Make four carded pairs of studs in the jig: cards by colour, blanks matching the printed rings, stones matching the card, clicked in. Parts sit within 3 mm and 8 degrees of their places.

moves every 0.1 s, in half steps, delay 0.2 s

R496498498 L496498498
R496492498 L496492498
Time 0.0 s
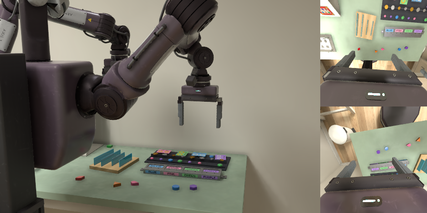C510 R531566510500600500406500534110e516481436 L462546564500600500594500466110e386466524

R498478499e500482504 L498478499e504484502
R498462499e503464503 L498464499e504466502
R496454498e503456503 L496456498e504458502
R496456498e501458503 L494456498e504460502
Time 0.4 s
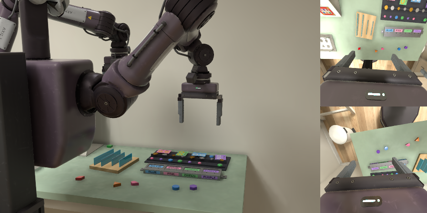C510 R531563510500600500406500534110e516480436 L462543564500600500594500467110e386464523

R497464497e503460503 L496462498e505464504
R499478497e505472504 L498478499e505474504
R498492499
hold
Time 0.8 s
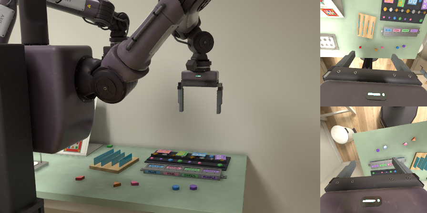C510 R531554510500600500406500534110e516469436 L462534564500600500594500466110e386453524

hold
hold
hold
hold
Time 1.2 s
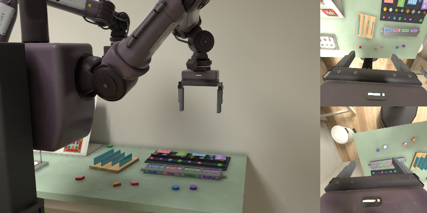C510 R531554510500600500406500534110e516469436 L462534564499600500594500466110e386453524

R498500499502502501500
R499504497503504503500
R500506496505504504500
R500508496508506506500
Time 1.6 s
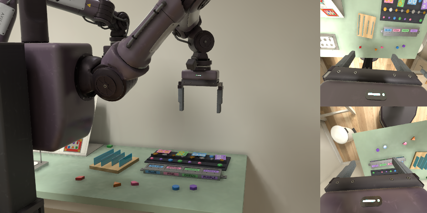C510 R531554510499600501406498535110e517470435 L462534564500600500594500467110e386453524

R499514497509508508500e521534481
R496518498510510513500e528542481
R495522502511512515500e527546479
R491528507513510516500e528554480
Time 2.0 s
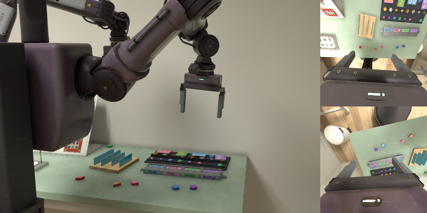C510 R532557509493600507408491539110e519475432 L462534564500600500594500467110e386453524

R485532511513508516500e531562483 L496498498
R476536516512508518500e533568488
R468538523511506520500e535572495
R459538530510502522500e537576505
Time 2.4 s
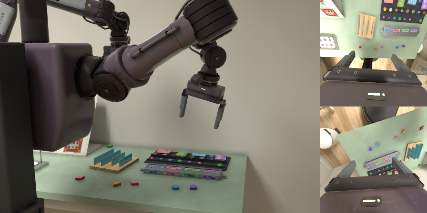C510 R529565512479596518415473545110e527490426 L462534564500600500594500466110e386453524

R451538538510498522500e538580512
R442538545510496522500e536578528
R431534549507492520500e537574540
R424528550506488518500e534568552
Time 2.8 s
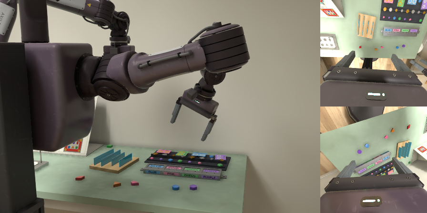C510 R519574520463589525421455542110e535508428 L462534564500600500594500466110e386453524

R420526550503484512500e531558565
R416522549502482510500
R414518544500480504500e523542579
R419514537500478500500e520530585
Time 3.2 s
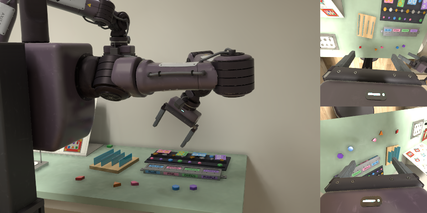C510 R501581532450584522422446531110e542521442 L462534564500600500594500467110e386453524

R426512531500476496500e512504588 Le506504502
R434512526498476490500e508486588
R441512520498476484500e503480590
R455514513497478481500e497476584
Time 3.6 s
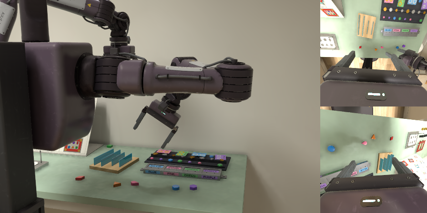C510 R485584540450586512416449517110e545523461 L462534564499600500594500467110e386454524

R468514508496480479500e488464580
R482512507498482475500e487456571
R493510506498484473500e481452564
R505510504498488473500e479450554
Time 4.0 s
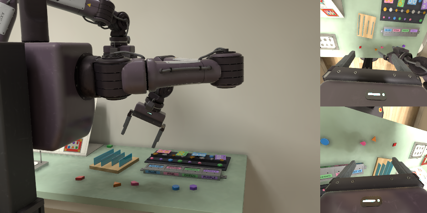C510 R478587543464593503407464504110e543515479 L462534564499600500594500467110e386453524

R511508505500490474500e479452543
R517504505500492474500e476454540
R521500502499492476500e477456534
R523498503501494478500e478460525
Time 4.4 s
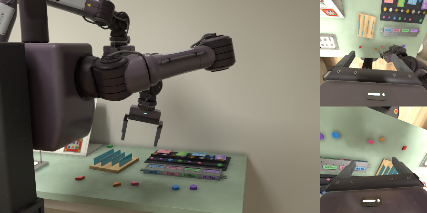C510 R481590544483599500402483496110e538504489 L462534564499600500594500467110e386453523

R520498504502496481500e481466520
R516498503502498486500e486476513
R513496501500498489500e489484510
R506496501e492490508
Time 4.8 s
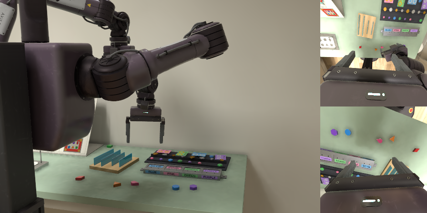C510 R486589545497600500400497493110e534497493 L462534564500600500594500467110e386453523

R501498498
R498498499501500498500
hold
hold
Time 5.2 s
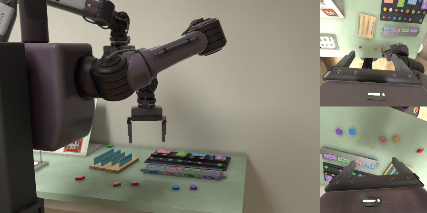C510 R487589545500600500400500492110e533495493 L462534564500600500594500467110e386453523

hold
hold
R497498497
R495498496
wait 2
